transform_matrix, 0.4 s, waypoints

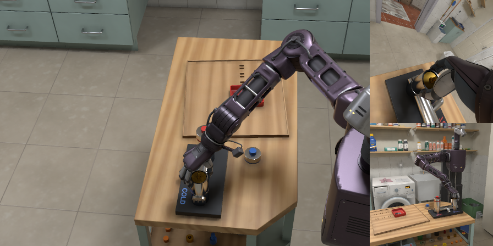R 475 -151 105, -1 0 -100, 72 69 0, 44, tips 14 9 104, 21 66 105, 5 65 105, -9 36 47, -18 35 43. Base. Camera 118 745 1319, 27 -64 -72, -94 -34 -6
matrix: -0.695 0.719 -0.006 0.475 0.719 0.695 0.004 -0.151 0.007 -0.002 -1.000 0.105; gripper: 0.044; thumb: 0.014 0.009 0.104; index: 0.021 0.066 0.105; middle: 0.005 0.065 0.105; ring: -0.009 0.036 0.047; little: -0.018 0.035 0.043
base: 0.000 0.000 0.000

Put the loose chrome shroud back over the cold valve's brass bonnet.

matrix: -0.695 0.719 -0.006 0.475 0.719 0.695 0.004 -0.151 0.007 -0.002 -1.000 0.106; gripper: 0.054; thumb: 0.014 0.001 0.105; index: 0.021 0.074 0.106; middle: 0.005 0.074 0.106; ring: -0.008 0.035 0.048
